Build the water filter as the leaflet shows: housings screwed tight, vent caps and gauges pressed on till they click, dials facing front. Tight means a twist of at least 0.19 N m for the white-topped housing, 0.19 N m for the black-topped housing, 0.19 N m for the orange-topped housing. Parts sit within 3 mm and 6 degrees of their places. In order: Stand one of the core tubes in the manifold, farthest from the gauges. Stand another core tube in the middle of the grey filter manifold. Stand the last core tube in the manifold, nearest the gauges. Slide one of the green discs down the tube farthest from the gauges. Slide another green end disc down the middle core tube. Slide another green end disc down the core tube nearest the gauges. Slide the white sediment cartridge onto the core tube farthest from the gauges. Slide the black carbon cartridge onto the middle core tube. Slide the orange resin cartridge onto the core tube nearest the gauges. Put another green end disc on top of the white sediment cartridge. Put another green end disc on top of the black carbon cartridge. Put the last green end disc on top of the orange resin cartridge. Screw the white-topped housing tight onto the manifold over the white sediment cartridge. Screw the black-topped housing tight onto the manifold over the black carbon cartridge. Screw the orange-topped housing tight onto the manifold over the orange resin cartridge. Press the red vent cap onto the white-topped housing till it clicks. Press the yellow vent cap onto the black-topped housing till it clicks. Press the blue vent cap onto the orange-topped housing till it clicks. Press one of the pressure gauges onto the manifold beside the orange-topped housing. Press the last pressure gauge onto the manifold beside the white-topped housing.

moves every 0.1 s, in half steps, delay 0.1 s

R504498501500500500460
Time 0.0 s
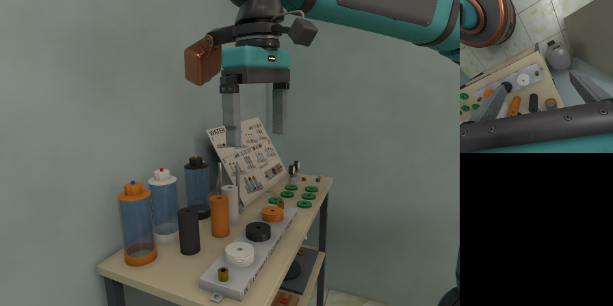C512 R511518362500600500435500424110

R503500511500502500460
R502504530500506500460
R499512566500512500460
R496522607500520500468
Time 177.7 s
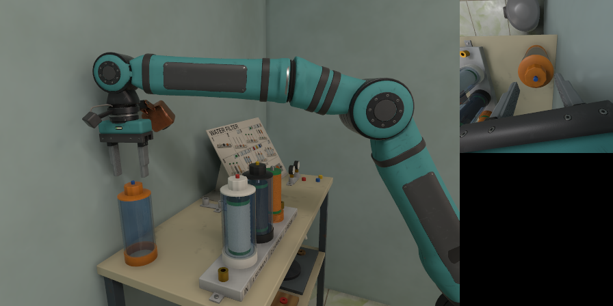C512 R440548416500600500403500526062

R504508501
R504520501
R506536502
R506542500
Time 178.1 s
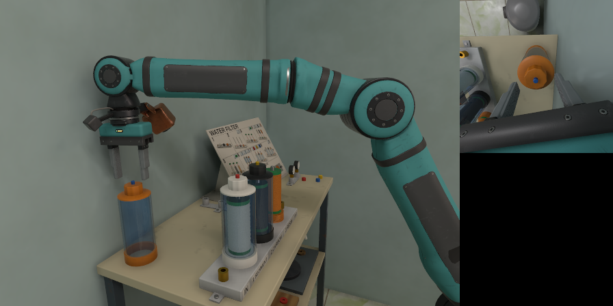C512 R440550416500600500403500526062

R506540500
R504532499
hold
R502508501499500502460
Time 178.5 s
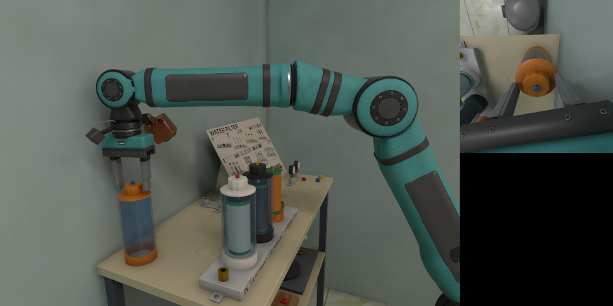C512 R440557416500600500403500526062

R502500501500500500460
R504498501500500500460
R504498501500500500490
R504496501500500500490
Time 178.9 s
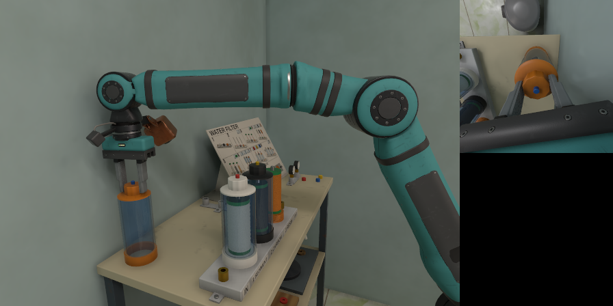C512 R440557416500600500403500526042

R502480501500500500490
R504456501500498500500
R510412501500494500500
R520376502500488500500
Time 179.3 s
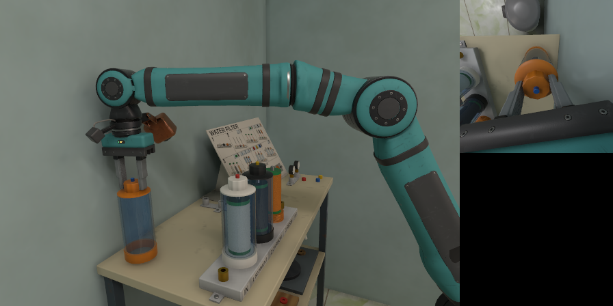C512 R440554416500600500403500525042

R536350504499474502500
R553344509499458502500
R578348512499440502500
R597358516500426500500
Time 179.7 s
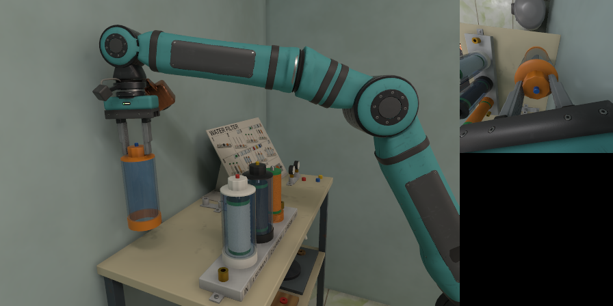C512 R446531417500600500400500509042

R615372519500414500500
R627384521499404502500
R635400523499396502500
R637412524499392502500
